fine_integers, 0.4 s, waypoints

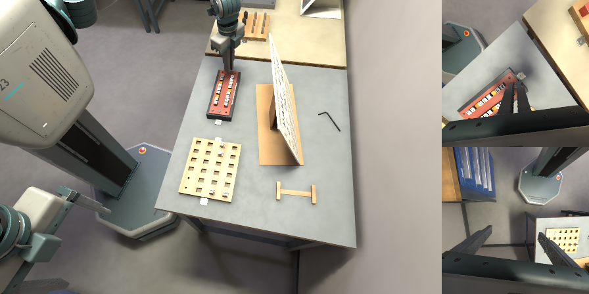R 393 -260 1074, 0 0 -100, 0 100 0, 128. L 417 467 862, 0 0 -100, 35 94 0, 9. Base. Camera 677 -181 1540, -21 40 -89, 93 37 -5
39328,-26008,107386,-4,-31391,19,12800,41652,46700,86202,5618,30905,-21,870,0,0,0

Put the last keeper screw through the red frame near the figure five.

39302,-26081,107383,0,-31403,3,12800,41659,46614,85735,5662,30861,4,16,5,-6,1
